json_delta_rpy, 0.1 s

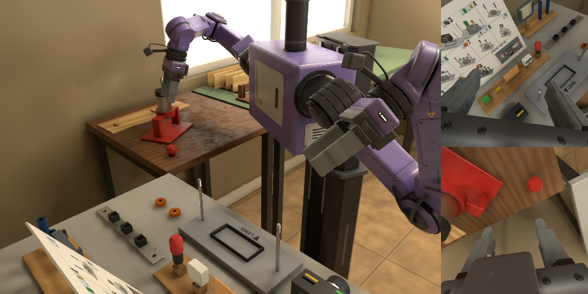R 388 -235 194, 29 1 -96, -9 100 -2, 60. L 259 489 295, 79 -11 -60, -36 -87 -32, 94. Base. Camera 541 941 577, -24 -86 -44, -96 29 -4

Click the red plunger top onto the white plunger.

{"right": {"position": {"x": 0.2, "y": 6.2, "z": -4.9}, "rotation": {"roll": -2.2, "pitch": 0.4, "yaw": 7.3}}}
